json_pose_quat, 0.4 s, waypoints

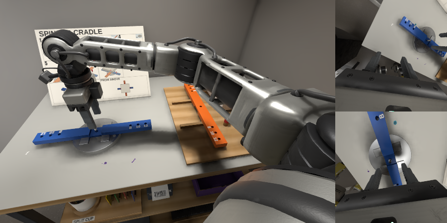R 511 -104 86, 0 0 -100, 84 -54 0, 56. L 467 149 163, 24 -24 -94, -23 -95 19, 56. Base. Head -40 40. Camera 105 -55 399, 58 -49 -64, -65 -76 0
{"right": {"position": [0.511, -0.104, 0.086], "rotation": [0.002, 0.878, 0.479, 0.001], "gripper": 0.056}, "left": {"position": [0.467, 0.149, 0.163], "rotation": [0.110, 0.980, -0.102, 0.132], "gripper": 0.056}, "base": [0.000, 0.000, 0.000], "head": [-0.704, 0.701]}

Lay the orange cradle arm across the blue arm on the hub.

{"right": {"position": [0.464, -0.197, 0.113], "rotation": [0.001, 0.963, 0.271, -0.003]}, "left": {"position": [0.467, 0.148, 0.163]}, "head": [-0.701, 0.701]}
